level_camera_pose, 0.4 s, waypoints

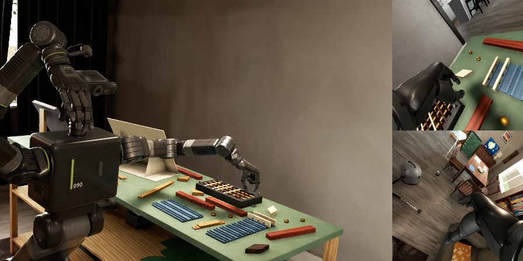R -285 209 1090, 0 100 0, 73 0 -68, 96, tips 15 -12 123, 21 106 124, 4 106 125, -13 107 122, -28 104 102. L 282 601 1850, 10 99 0, -98 10 -15, 8, tips 15 -30 125, 15 -63 126, 6 -44 74, -10 -40 66, -22 -39 59. Base. Camera 1572, 1 19 98, 100 -7 0
R429552522500600500573500432096t500500500i500500500m500500500r500500500l500500500 L570650712510599500402510485008t500500500i500500500m500500500r500500500l500500500 B500500500

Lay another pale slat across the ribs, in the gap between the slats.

L577651688507600504421508439008
